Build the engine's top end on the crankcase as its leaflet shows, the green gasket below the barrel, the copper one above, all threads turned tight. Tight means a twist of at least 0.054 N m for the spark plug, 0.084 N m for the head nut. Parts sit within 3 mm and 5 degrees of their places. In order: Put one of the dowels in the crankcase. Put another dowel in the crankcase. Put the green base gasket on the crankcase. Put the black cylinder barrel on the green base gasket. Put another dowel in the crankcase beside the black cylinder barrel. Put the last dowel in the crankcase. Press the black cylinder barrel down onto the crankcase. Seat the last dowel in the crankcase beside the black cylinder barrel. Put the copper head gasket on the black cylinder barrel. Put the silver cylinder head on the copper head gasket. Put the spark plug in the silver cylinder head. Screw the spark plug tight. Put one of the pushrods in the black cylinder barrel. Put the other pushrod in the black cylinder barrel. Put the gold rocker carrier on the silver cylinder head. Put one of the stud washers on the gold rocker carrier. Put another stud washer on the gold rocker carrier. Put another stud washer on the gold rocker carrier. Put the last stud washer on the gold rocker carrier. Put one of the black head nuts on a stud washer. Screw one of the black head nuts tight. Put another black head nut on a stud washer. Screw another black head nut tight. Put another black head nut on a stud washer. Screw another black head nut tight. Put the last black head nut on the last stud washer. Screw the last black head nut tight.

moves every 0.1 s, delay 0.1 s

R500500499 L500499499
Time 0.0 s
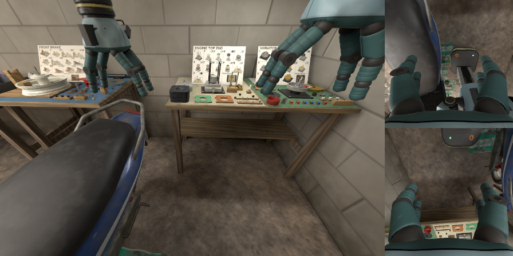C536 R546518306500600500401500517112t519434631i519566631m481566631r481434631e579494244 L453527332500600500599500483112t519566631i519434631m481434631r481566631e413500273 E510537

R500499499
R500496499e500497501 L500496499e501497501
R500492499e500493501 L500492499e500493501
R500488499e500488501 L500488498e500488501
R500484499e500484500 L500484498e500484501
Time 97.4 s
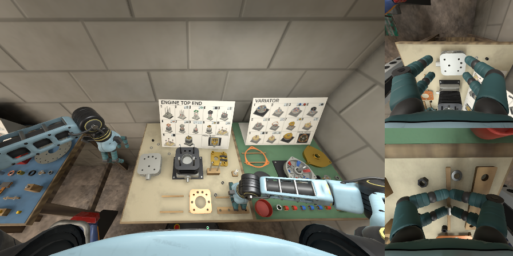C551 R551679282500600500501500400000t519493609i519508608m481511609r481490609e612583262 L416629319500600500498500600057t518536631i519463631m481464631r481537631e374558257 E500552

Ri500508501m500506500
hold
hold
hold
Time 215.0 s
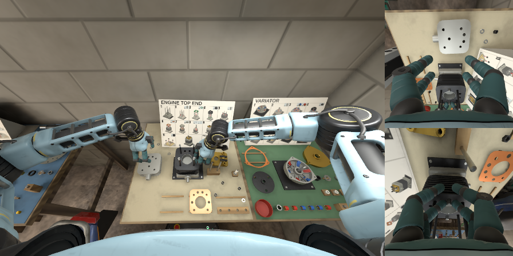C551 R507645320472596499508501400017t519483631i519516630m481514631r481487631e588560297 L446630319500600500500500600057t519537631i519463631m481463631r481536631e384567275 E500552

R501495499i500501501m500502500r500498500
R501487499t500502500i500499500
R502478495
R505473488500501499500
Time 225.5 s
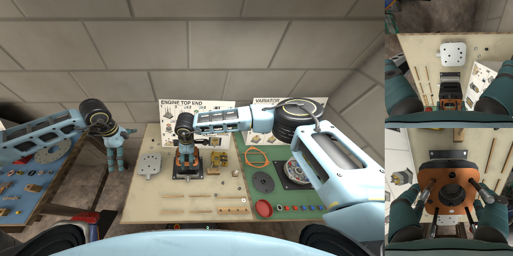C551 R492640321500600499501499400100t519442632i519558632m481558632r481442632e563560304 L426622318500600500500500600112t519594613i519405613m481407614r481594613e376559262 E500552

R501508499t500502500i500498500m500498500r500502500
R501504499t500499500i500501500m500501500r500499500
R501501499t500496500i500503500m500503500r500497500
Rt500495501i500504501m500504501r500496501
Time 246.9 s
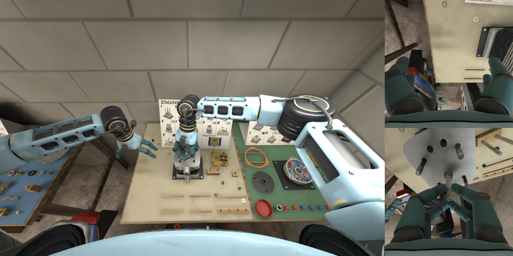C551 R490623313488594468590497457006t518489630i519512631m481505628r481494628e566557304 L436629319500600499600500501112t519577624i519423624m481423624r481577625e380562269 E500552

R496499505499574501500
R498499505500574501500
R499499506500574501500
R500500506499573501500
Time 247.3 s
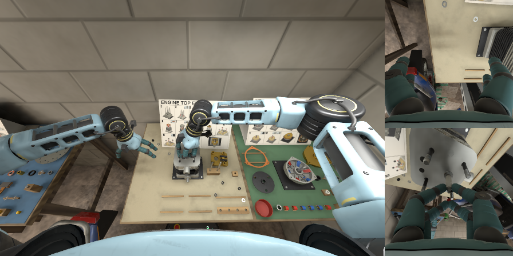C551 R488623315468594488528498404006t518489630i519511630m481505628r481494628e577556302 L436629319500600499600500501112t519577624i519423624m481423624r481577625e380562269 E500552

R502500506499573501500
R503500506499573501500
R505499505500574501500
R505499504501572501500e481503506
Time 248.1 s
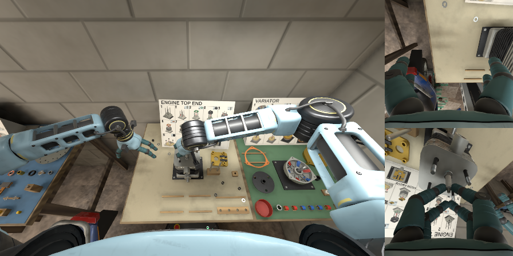C551 R490624320485593532406498465007t519488630i519511630m481505628r481494628e574558303 L436630319500600499600500501112t519577624i519423624m481423624r481577625e380562269 E500552

R504500500500509500500t500506498i500493497m500495497r500505497e493580469
R501501498500474500500t500500499i500502500m500501500r500499500e511538479
R497501497500444500500t500498499i500503500m500503500r500497500
R496500496500428500500t500497500i500504500m500503500r500496500
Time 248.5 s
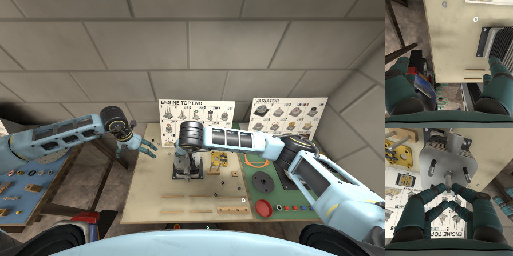C551 R490623320486594532406497466009t519487630i519512631m481506629r481493629e572584295 L436629319500600499600500500112t519577624i519423624m481423624r481577625e380562269 E500552

R496500495500423500500
R497499493500422501500m500502500 L502500500
R497499492500422501500m500504501r500498501
R498498491500422502500t500499500m500506501r500496501
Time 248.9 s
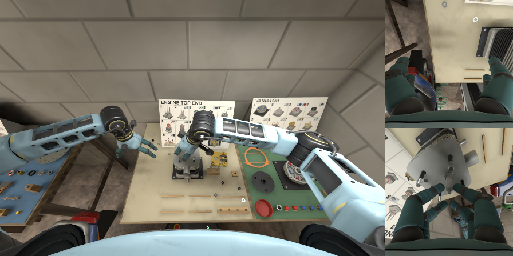C551 R488624318467594510465498406015t519485631i519516631m481509629r481489629e580580294 L436629319500600499600500501112t519577624i519423624m481423624r481577625e379562269 E500552

R500498491499422502500i500501500m500506502r500495502
R502499491499422501500t500499500m500505501
R504499492499421501500m500504501r500496501
R506499493500421501500r500498501
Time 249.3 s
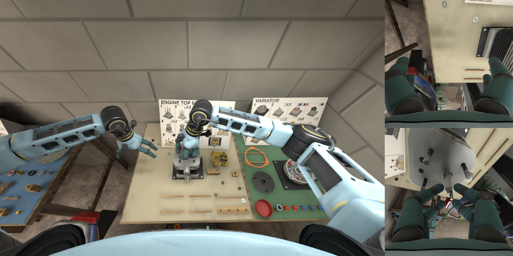C551 R488624314472594480550496414017t519484631i519516631m481515630r481485630e577576297 L436629319500600499600500501112t519577624i519423624m481423624r481577625e380562269 E500552

R507499493500421501500
R508498495500421501500t500503500i500497500m500498500r500502500
R509498497500422500500t500504500i500496500m500496500r500504500
R509499498500425500500r500505500e464478508
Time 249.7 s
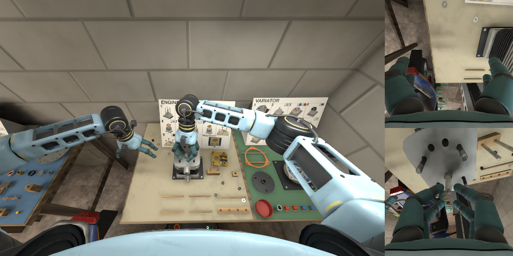C551 R491624312498593464599497486015t519485631i519516631m481516631r481484631e565572301 L436629319500600499600500501112t519577624i519423624m481423624r481577625e380562269 E500552

R505499499500462500500t500504500i500496500m500496500e481483505
R500499499500510500500t500499500i500496500m500496500r500504500
R497499499500550500500t500501499i500497499m500498499r500502499
R495500500500569500500t500506497i500488495m500491496r500510496
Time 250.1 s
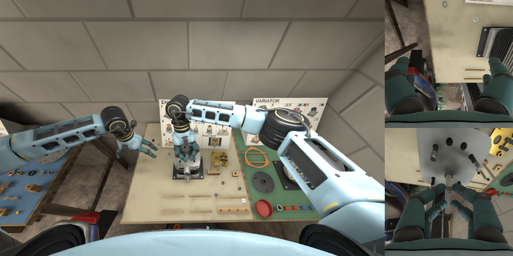C551 R493624312510593466598497518010t519487631i519513631m481511631r481489631e558567303 L437630319500600499600500501112t519577624i519423624m481423624r481577625e380562269 E500552

R494500501500576500500t500513494i500481491m500484492r500517491
R494499503500578500500t500515494i500479490m500482491r500519490e539516489
R495499504500579501500r500515492
R497499506500579501500i500480490
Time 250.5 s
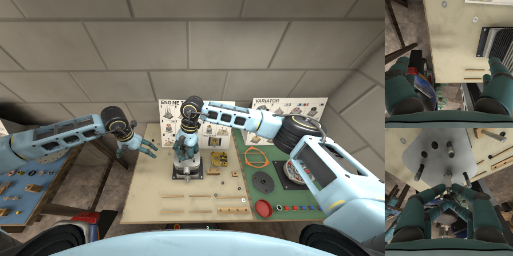C551 R489624313481594471579497438007t518488630i519511630m481506628r481495628e569571301 L436630319500600499600500501112t519577624i519423624m481423624r481577625e380562269 E500552

R498499506500579501500
R500499507500579501500 L501499499
R502499507500578502500
R503499507500578502500
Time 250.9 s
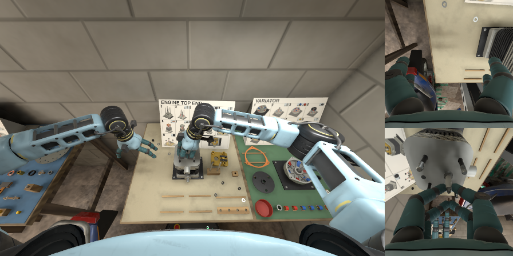C551 R488624316466594497500497400007t518489630i519511630m481506628r481495628e580574297 L436629319500600499600500501112t519577624i519423624m481423624r481577625e380562269 E500552

R505499506500578501500
R506499505500578501500
R507498504501573501500
R507498502501565501500
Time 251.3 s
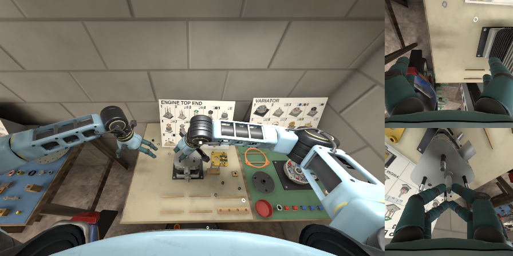C551 R489624319476594525423497436006t518489630i519511631m481506628r481495628e580578296 L436629319500600499600500501112t519577624i519423624m481423624r481577625e380562269 E500552

R506498501501555501500t500510495i500483492m500489494r500511494e471525495
R503499499501519500500t500504498i500493497m500496498r500504498e486522492
R499499498500479500500t500499500i500501500m500501500r500499500
R496499497500448500500t500497500i500503500m500503500r500497500
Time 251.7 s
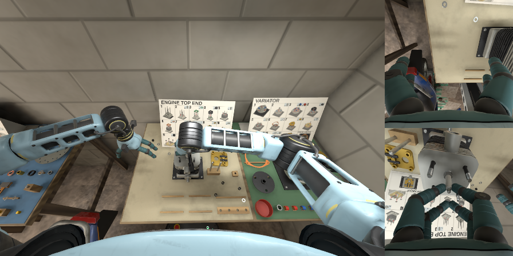C551 R491624320490593534402497478008t518488630i519512631m481506628r481494628e572584295 L437629319500600499600500500112t519577624i519423624m481423624r481577625e380562269 E500552

R496499495500433500500t500497500i500503500m500503500r500497500
R496499494500428500500
R496499493500426501500t500499500
R497499492500426501500i500501500m500502500r500497500
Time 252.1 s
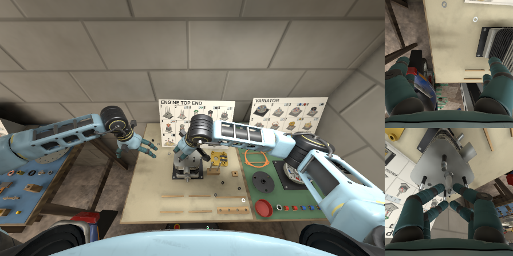C551 R489624318471594518441498419014t519485630i519515631m481509628r481491628e579582294 L436629319500600499600500500112t519577624i519423624m481423624r481577625e380562269 E500552

R498499492500426501500t500499500i500501500m500504501r500495501
R500499492500426501500t500499501i500502500m500506502r500494502
R502499492499426501500r500494502
R503498492499426502500t500499501m500504502
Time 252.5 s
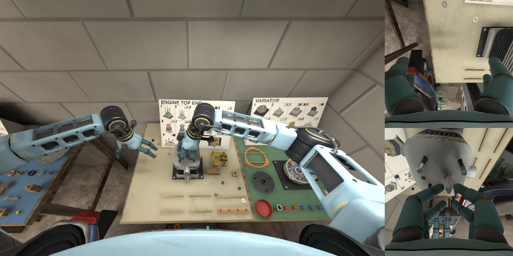C551 R488624315467594490521497402016t519484631i519516631m481513629r481487630e579577296 L436629319500600499600500501112t519577624i519423624m481423624r481577625e380562269 E500552

R504498492499426501500r500497501
R505498493500426501500m500502501
R507499494500426501500t500505500i500496501m500497501r500503501
R508499496500426501500i500496500m500496500
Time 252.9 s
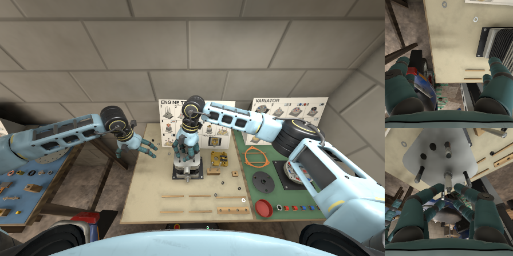C551 R490624313486593468587497451017t519483631i519517631m481516631r481484631e570574300 L436629319500600499600500501112t519577624i519423624m481423624r481577625e380562269 E500552

R509499497500429500500t500506500i500495500m500495500r500504500
R507499498500448500500i500495500m500495500r500505500
R505499499500470500500t500505498i500492497m500493497r500507497
R503499499t500510495i500484493m500486493r500515493
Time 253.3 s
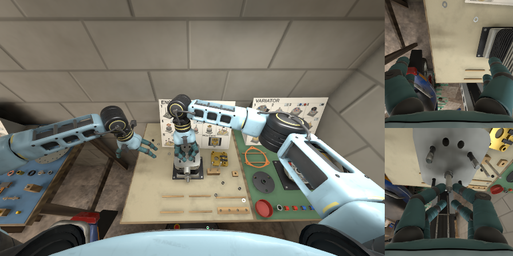C551 R493623312510593465598497521010t519488632i519513632m481511631r481488631e559570302 L437629319500600499600500501112t519577624i519423624m481423624r481577625e380562269 E500552

Rt500515492i500478488m500481489r500519489
Ri500479489m500485492r500515492
Rt500515493i500478489m500485492r500515492
R500499499501511500500
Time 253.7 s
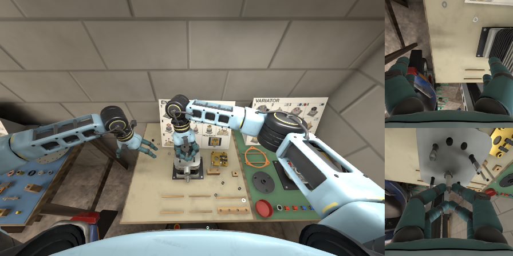C551 R493624312512593466596497527006t519489631i519512631m481505628r481494628e558569303 L437629319500600499600500500112t519577624i519423624m481423624r481577625e380562269 E500552

R498499499501533500500
R496499500500554500500
R495499501500567500500
R494499502500572500500
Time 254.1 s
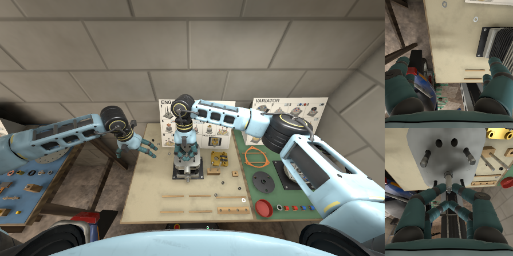C551 R491624312499594465599497489006t519489631i519512631m481505628r481494628e562571302 L437629319500600499600500501112t519577624i519423624m481423624r481577625e380562269 E500552

R495499503500573501500
R496499504500574501500
R497499505500574501500e532512486
R499499506499574501500
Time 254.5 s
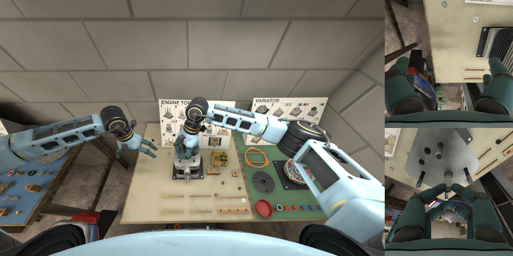C551 R489624314474594478559497419006t519489631i519512631m481505628r481494628e573574299 L436629319500600499600500501112t519577624i519423624m481423624r481577625e380562269 E500552

R500498507500574501500
R502498506500574501500
R503499506500574501500
R504499505500573501500
